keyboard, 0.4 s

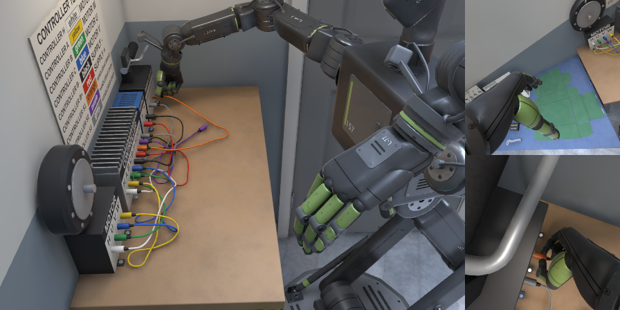R -261 730 1208, -35 80 -49, 8 55 83, 1, tips 16 35 106, 19 56 108, 7 45 63, -10 43 56, -22 42 51. L 131 401 366, 0 100 0, 97 0 26, 96, tips 15 12 123, 21 -106 124, 4 -106 125, -13 -107 122, -28 -104 102. Base. Camera 1634, -1 63 78, 100 2 0

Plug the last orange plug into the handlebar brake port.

R> a7 r1 s2 e2 l1 x1 thumb 0 1 -1
